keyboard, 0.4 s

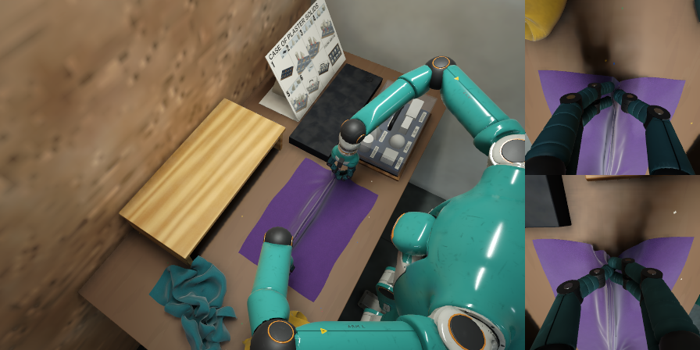R 228 1059 629, -2 100 -1, 85 1 -53, 0, tips 0 -7 144, 12 2 146, -12 3 144. L 8 1062 305, -1 100 0, -84 -1 54, 0, tips 0 9 145, 12 -5 146, -12 -6 145. Base. Camera 1121, -3 86 51, 100 4 0

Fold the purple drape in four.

R> r20 L> d1 r20
